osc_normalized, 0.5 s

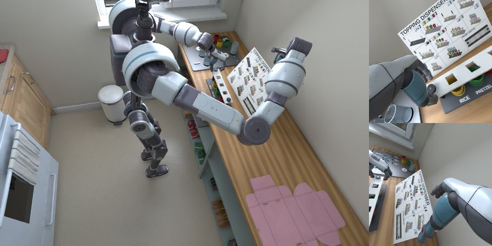R 724 -194 1230, 1 -1 -100, 64 77 0, 119, tips 21 -14 152, 30 130 154, 6 130 155. L 565 150 975, 0 0 -100, -99 14 0, 49, tips 22 -23 153, 30 -92 154, 5 -92 154. Base. Camera -134 -870 2012, 24 51 -83, 94 -34 7

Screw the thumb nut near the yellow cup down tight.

[0.000, 0.000, 0.000, 0.000, 0.000, 0.000, -1.00, 0.000, 0.000, 0.000, 0.000, 0.000, 0.000, 0.000, 0.000, 0.000, -0.031, -0.008, 0.004, 0.000, 0.000, 0.007, 0.33, 0.000, -0.038, -0.003, 0.000, 0.022, 0.003, 0.000, 0.016, 0.006, 0.000, 0.000, 0.000]
